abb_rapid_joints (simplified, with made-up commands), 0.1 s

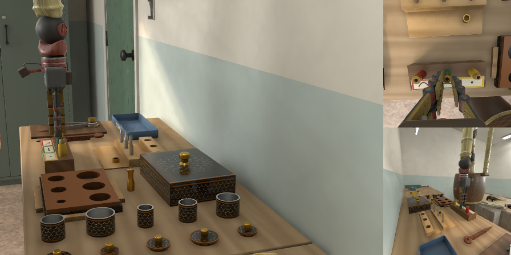R joints -45 22 44 105 -1 8 42, 323 293 98, 0 0 -100, 8 -100 0, 18. Torso joints 409. Camera 345 -1112 449, 25 94 -25, 97 -25 1
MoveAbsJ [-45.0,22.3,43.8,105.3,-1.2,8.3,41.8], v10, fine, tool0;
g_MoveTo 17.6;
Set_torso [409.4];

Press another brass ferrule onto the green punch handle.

MoveAbsJ [-45.0,22.3,43.9,105.3,-1.3,8.3,42.0], v10, fine, tool0;
g_MoveTo 0.1;
